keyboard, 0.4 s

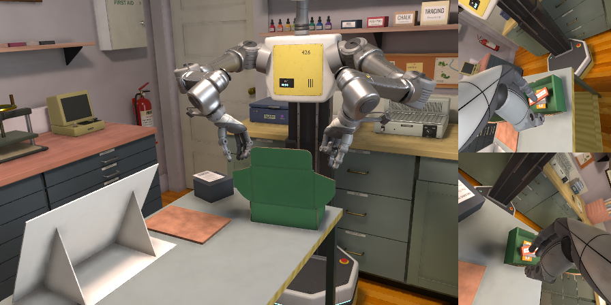R -2 404 1259, 9 96 -27, 76 11 64, 28, tips 15 29 134, 25 73 136, 7 73 135, -12 74 132. L 295 405 1143, -25 96 -14, 12 -11 -99, 15, tips 15 -29 134, 16 -73 136, 7 -47 80, -11 -43 71. Base. Camera 637, -1 30 96, 100 5 0

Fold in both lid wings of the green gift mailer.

R> d1 f16 s4 x1 L> a4 f16 s2 e1
